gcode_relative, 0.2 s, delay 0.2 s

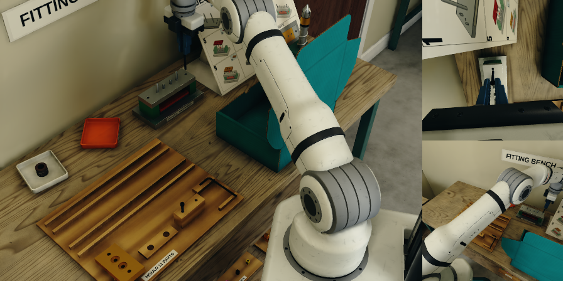R 509 -584 1020, 2 0 -100, -87 49 -1, 9. Base. Camera 137 646 1913, 17 -69 -70, -97 -23 0

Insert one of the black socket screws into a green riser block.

G91 G1 X-0.1 Y0.1 Z-4.3 A0.0 B0.0 C0.0 S0.5
